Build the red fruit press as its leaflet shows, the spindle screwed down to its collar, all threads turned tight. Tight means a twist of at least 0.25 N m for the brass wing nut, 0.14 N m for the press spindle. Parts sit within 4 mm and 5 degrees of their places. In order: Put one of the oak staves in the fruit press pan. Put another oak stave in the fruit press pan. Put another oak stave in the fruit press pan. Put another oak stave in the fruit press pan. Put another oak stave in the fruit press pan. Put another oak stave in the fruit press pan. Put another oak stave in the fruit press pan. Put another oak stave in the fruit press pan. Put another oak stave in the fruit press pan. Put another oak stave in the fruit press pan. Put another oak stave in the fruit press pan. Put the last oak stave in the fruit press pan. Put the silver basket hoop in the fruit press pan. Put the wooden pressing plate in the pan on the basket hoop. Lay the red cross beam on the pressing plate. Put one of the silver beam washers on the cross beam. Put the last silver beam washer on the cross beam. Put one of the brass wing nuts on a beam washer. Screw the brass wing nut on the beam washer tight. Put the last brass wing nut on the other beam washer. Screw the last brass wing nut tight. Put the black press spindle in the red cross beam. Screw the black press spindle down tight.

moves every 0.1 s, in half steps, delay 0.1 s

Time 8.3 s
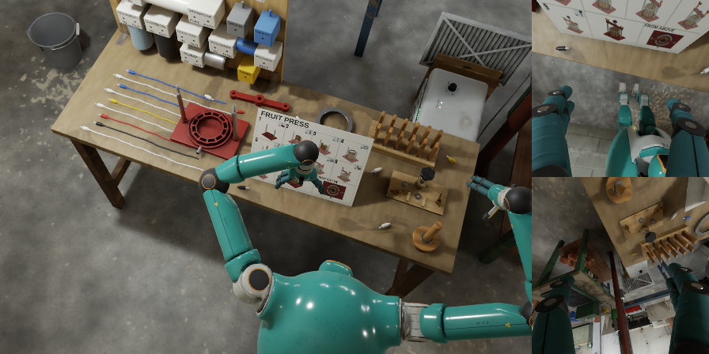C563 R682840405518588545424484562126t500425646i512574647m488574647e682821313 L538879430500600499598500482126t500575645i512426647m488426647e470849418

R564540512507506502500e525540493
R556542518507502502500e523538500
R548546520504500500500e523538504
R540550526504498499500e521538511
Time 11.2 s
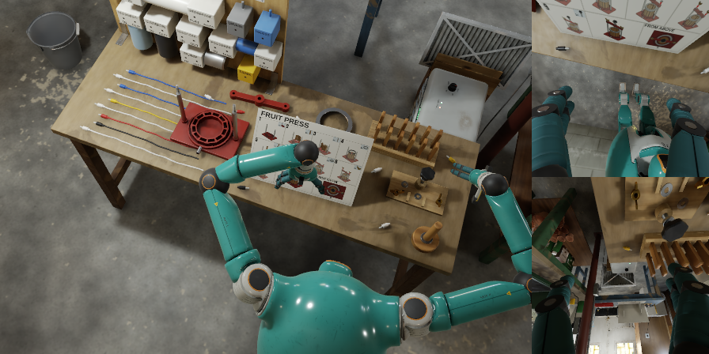C563 R691880443521581555406500535126t500425646i512574647m488574647e693843339 L538879430500600499598500482126t500575645i512426647m488426647e470849418

R477504547t500512500i500488500m500488500 L448490503502488499500e444462463
R465506573t500511500i500489500m500489500 L419484505502480499500e418452441
R459506590t500508499i500490499m500490499 L401480503500474500500e415458432
R455508598t500507500i500489500m500489500 L393480504500474500500e418478430
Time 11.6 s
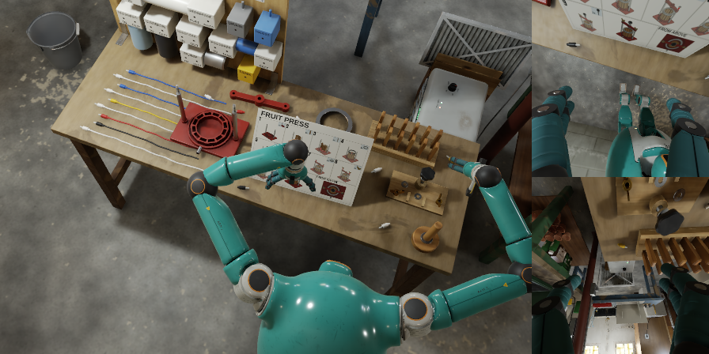C563 R687881452520581555406500535109t500436646i512562647m488562647e691845349 L527877430500600500600500491126t500575645i512426647m488426647e459842411

R455508598t500506500i500489500m500489500 L393480504500474500500
R455504598t500506500i500488500m500488500 L393478504500472500500
R456512593t500507500i500489500m500489500e439506587 L390478503500472500500
R463532578t500508500i500489500m500489500 L391478505500474500500
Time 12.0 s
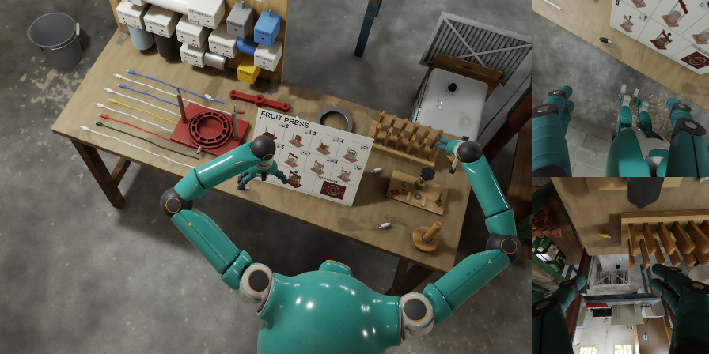C563 R677883474520581554406500535089t500444646i512550647m488550647e680848370 L503873430500600500599500512126t500575645i512426647m488426647e443839395

R473550559t500508500i500488500m500488500 L393480504500474500500
R487556535t500508500i500488500m500488500 L394478503501474502500
R497546510t500509500i500488500m500488500 L394478503499474503500
R502526499t500509500i500488500m500488500 L401480503500474500500
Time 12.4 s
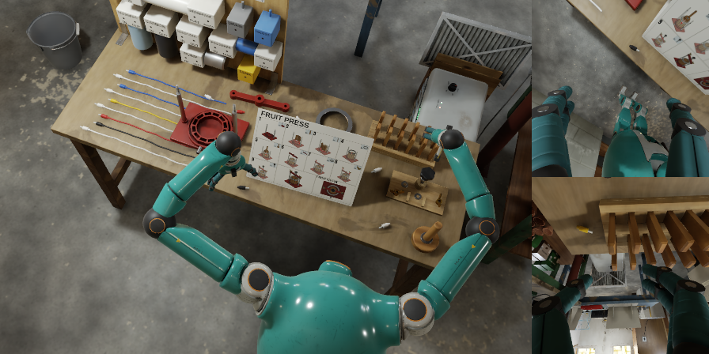C563 R671892487521581554406500535067t500453646i512536647m488536647e670852382 L479868431501600500595499532126t500575645i512426647m488426647e433839381

Rt500509500i500488500m500488500 L409482502500476500500
Rt500512500i500489500m500489500 L429488503501482502500
Rt500512500i500494500m500494500 L454492502501488502500
Rt500512500i500496500m500496500 L477496502
